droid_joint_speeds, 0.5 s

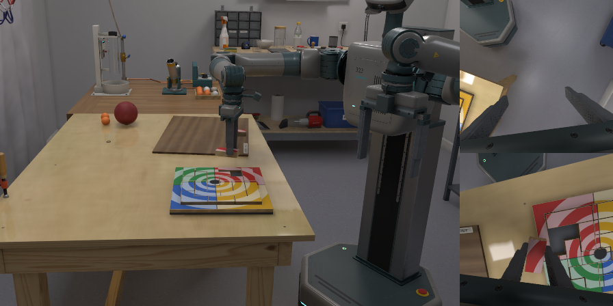R joints 85 48 -85 114 -92 93 -62, 547 -243 86, -1 0 -100, 79 62 -1, 38. L joints 110 58 -94 92 101 -103 35, 603 427 258, 0 0 -100, 0 100 0, 128. Torso joints 600. Base. Camera 1484 1032 620, -56 -76 -33, -81 58 2

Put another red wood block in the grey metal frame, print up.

[-0.07, -0.18, -0.04, -0.12, -0.09, -0.05, -0.43, 0.80, 0.00, 0.00, 0.00, 0.00, 0.00, 0.00, 0.00, 0.00, 0.000, 0.000, 0.000, 0.000]
